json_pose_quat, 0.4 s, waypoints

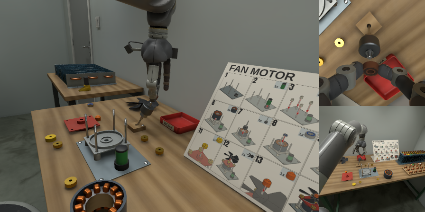R 633 -405 946, 4 7 -100, 78 62 7, 21, tips 0 -25 176, 30 92 177, 0 19 177, -30 92 177. Camera 223 -852 1111, 66 67 -33, 73 -69 5
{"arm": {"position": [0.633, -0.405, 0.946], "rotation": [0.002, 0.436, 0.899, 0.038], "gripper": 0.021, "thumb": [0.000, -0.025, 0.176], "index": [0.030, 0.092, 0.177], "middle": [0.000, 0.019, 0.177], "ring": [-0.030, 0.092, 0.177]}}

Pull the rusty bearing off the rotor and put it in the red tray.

{"arm": {"position": [0.662, -0.420, 0.916], "rotation": [0.050, 0.249, 0.967, 0.023], "gripper": 0.005, "thumb": [0.000, 0.001, 0.165], "index": [0.030, 0.094, 0.177], "middle": [0.000, -0.018, 0.156], "ring": [-0.030, 0.094, 0.176]}}
